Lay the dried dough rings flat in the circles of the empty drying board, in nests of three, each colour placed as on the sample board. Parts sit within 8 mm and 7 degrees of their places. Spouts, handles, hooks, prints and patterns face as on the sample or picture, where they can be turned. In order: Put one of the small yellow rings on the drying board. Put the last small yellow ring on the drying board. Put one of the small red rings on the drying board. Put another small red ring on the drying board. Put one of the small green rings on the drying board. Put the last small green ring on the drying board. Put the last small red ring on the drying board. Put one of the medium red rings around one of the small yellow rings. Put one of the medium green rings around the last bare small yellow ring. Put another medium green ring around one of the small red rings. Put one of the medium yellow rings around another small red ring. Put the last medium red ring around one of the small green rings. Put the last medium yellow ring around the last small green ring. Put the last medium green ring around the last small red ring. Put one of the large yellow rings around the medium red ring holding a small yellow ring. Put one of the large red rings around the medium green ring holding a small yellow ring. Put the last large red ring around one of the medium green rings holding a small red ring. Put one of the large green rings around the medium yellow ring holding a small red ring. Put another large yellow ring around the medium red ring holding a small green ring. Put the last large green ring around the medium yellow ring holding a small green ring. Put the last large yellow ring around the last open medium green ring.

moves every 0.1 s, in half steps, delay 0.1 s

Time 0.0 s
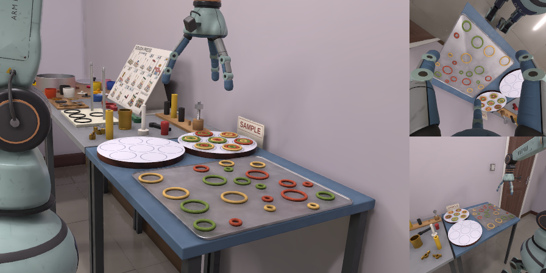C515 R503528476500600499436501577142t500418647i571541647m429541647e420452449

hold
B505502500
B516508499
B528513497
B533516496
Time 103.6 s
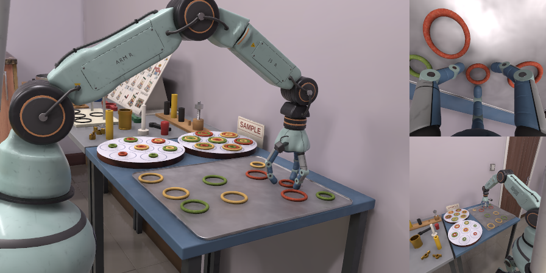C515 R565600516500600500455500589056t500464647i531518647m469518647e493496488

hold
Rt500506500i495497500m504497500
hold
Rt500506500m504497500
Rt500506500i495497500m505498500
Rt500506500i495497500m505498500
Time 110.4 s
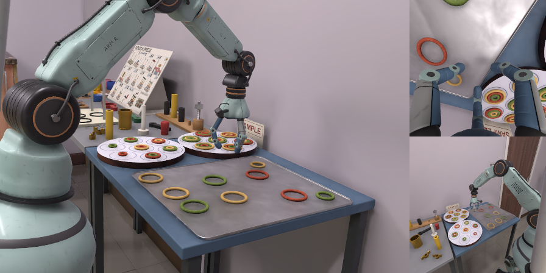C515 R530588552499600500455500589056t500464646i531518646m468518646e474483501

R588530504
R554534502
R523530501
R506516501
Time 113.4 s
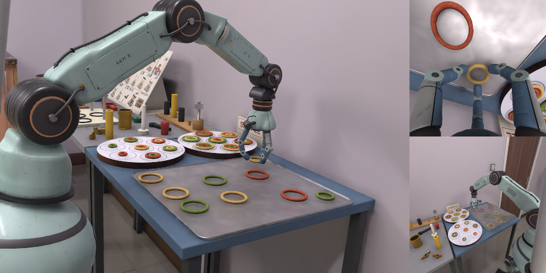C515 R547594553500600500455500589044t500471646i526515646m473515646e485498504

R406466516
R392486516
R388494516
R386498516
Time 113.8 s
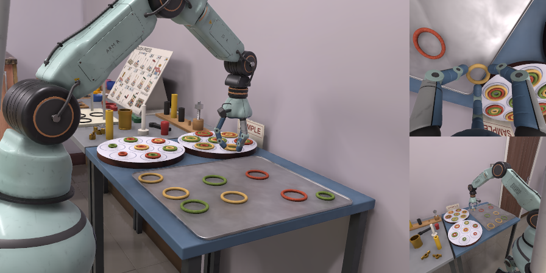C515 R526588557500600500455500589044t500471646i526515646m473515646e473484503

R391500515
R390500517
R387500518
R388500516
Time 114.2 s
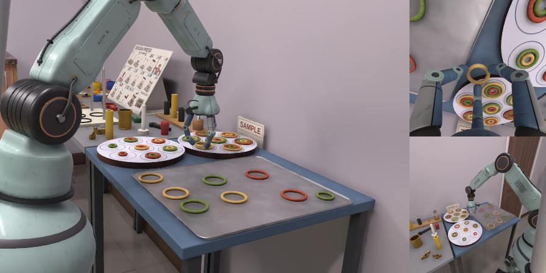C515 R502588560501600500455500589043t500471646i526515646m473515646e461475502

R388500516
R388500516
R391500515
R391500515
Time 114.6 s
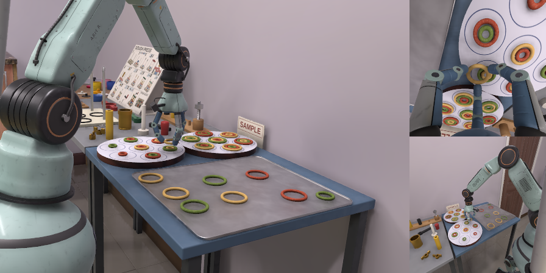C515 R477588564501600500455500589043t500471646i526515646m473515646e451470502

R388500516
R387500518
R392502516
R395504515
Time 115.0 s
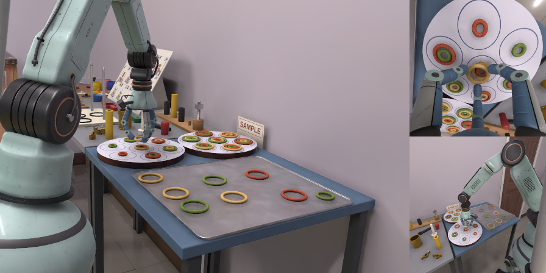C515 R453588568501600500455500589043t500471646i526515646m473515646e442468502

R400508515
R420512513
R450514509
R476512505
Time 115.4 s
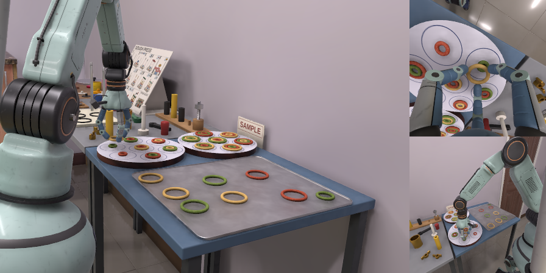C515 R434590570500600500455500589043t500471646i526515646m474515646e435468505

hold
hold
hold
R501510498
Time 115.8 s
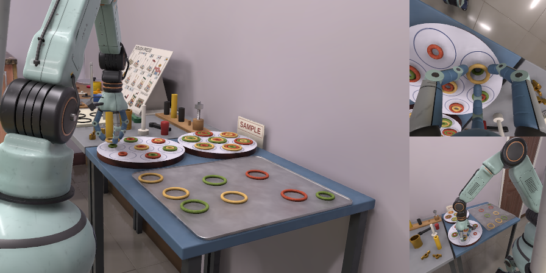C515 R432591571500600500455500589043t500471646i526515646m474515646e434469507

R502518496i497497499
R501518498
R500516500
R500514500
